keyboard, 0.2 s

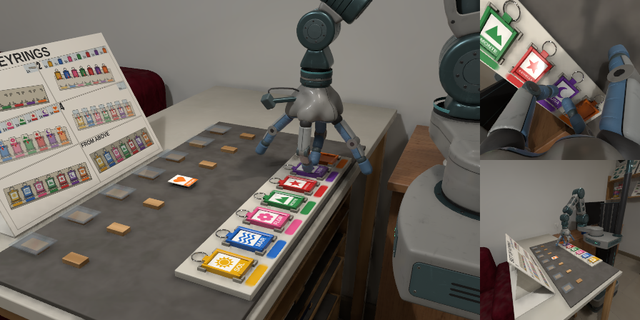R 144 390 903, 0 100 0, 45 0 89, 15, tips 0 -16 158, 111 0 148, 0 18 158, -111 0 148. Camera 1276, 0 39 92, 100 0 0

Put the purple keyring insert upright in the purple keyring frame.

> a1 q1 x15
